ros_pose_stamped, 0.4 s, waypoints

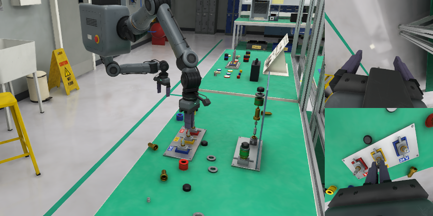R -25 -749 890, 0 0 -100, -96 -30 0, 11. L 461 41 704, 0 0 -100, 0 -100 0, 94. Base. Camera -853 -1607 1468, 57 72 -39, 78 -62 0
right_pose: {position: {x: -0.0246, y: -0.7490, z: 0.8899}, orientation: {x: 0.805, y: -0.593, z: 0.001, w: 0.001}}
right_gripper: {position: 0.0106}
left_pose: {position: {x: 0.4614, y: 0.0408, z: 0.7044}, orientation: {x: -1.000, y: 0.000, z: 0.000, w: 0.000}}
left_gripper: {position: 0.0940}
base: {forward: 0.0000, left: 0.0000, turn_left: 0.000}

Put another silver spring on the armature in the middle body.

right_pose: {position: {x: -0.0245, y: -0.7485, z: 0.8753}, orientation: {x: 0.805, y: -0.593, z: 0.001, w: 0.001}}
right_gripper: {position: 0.0000}
base: {forward: -0.0001, left: 0.0001, turn_left: 0.000}
